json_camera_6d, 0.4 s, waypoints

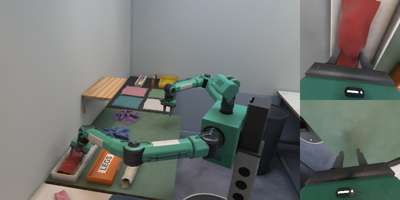R 135 109 1888, -6 92 39, -86 -24 45, 40. L -450 346 1476, -43 80 42, 89 46 3, 60. Base. Camera 1754, 5 -92 -39
{"right": {"position": [0.135, 0.109, 1.888], "rotation": [-0.506, 0.310, -0.805, -0.861, -0.244, 0.447], "gripper": 0.040}, "left": {"position": [-0.450, 0.346, 1.476], "rotation": [0.169, -0.387, 0.907, 0.889, 0.457, 0.029], "gripper": 0.060}, "base": [0.000, 0.000, 0.000]}

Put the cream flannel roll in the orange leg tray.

{"right": {"position": [0.135, 0.109, 1.888], "rotation": [-0.506, 0.308, -0.806, -0.861, -0.244, 0.447], "gripper": 0.040}, "left": {"position": [-0.445, 0.347, 1.476], "rotation": [0.168, -0.385, 0.907, 0.932, 0.363, -0.018], "gripper": 0.067}, "base": [0.000, 0.000, 0.000]}
